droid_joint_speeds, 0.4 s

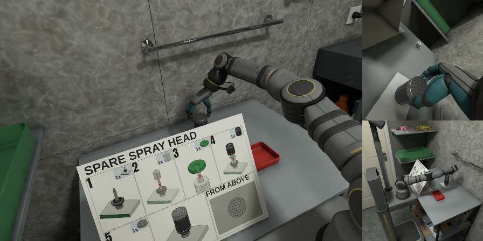R joints 24 79 71 33 -33 78 -75, 631 40 130, 0 0 -100, 21 98 0, 51, tips 13 7 105, 18 70 105, 3 71 106. Torso joints 588. Base. Camera 9 337 575, 79 -28 -55, -39 -91 -10

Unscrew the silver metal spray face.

[0.38, -0.20, -0.03, 0.76, -0.06, -0.60, 0.63, 0.22, 0.000, -0.024, 0.000, 0.000, 0.020, 0.000, 0.000, 0.022, 0.001, -0.001, 0.000, 0.000, 0.000]
